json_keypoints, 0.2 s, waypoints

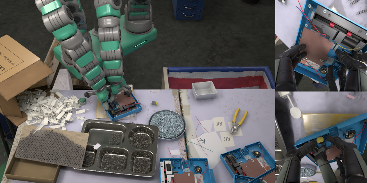R 392 -275 795, 6 25 -97, -84 54 8, 37, tips 0 -19 145, 12 21 147, -12 49 147. L 392 -202 787, -2 14 -99, 15 -98 -14, 77, tips 0 47 146, 12 -48 147, -12 -47 147. Camera 1294 -881 2013, -52 46 -72, 66 75 0
{"right": {"points": [384.5, -304.8, 911.3, 416.3, -290.4, 793.0, 368.2, -259.2, 797.8], "thumb": [0.0, -19.2, 144.9], "index": [11.5, 21.4, 146.8], "middle": [-11.5, 49.3, 147.1]}, "left": {"points": [394.2, -218.6, 905.4, 399.5, -249.8, 779.9, 385.0, -154.7, 793.2], "thumb": [0.0, 47.0, 145.8], "index": [11.5, -47.7, 146.9], "middle": [-11.5, -46.8, 146.6]}}

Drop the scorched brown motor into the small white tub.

{"right": {"points": [386.0, -304.2, 907.9, 421.0, -291.9, 789.2, 366.6, -256.6, 794.7], "thumb": [0.0, -27.2, 146.4], "index": [11.5, 21.3, 146.9], "middle": [-11.5, 48.6, 147.2]}, "left": {"points": [393.9, -217.2, 901.4, 400.1, -254.3, 775.8, 384.4, -150.5, 788.9], "thumb": [0.0, 53.3, 145.3], "index": [11.5, -49.2, 147.1], "middle": [-11.5, -49.4, 147.4]}}
